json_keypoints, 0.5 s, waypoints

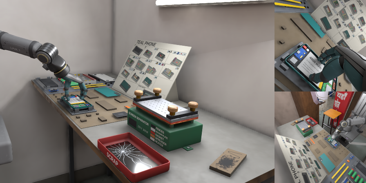R 441 44 37, 0 -1 -100, 100 0 0, 43, tips 13 12 105, 18 67 106, 3 68 106. Base. Camera 98 -946 353, 53 80 -26, 84 -54 4
{"arm": {"points": [441.1, 44.9, 157.0, 409.5, 44.3, 37.0, 472.7, 44.3, 37.0], "thumb": [13.1, 11.9, 105.1], "index": [17.9, 67.4, 105.8], "middle": [2.9, 68.0, 105.8]}, "base": [0.0, 0.0, 0.000]}

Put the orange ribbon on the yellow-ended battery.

{"arm": {"points": [441.0, 44.6, 164.6, 409.3, 44.0, 44.7, 472.5, 44.0, 44.6], "thumb": [12.6, 11.4, 104.4], "index": [17.8, 67.4, 105.2], "middle": [3.8, 67.2, 104.9]}, "base": [0.0, -0.1, 0.000]}
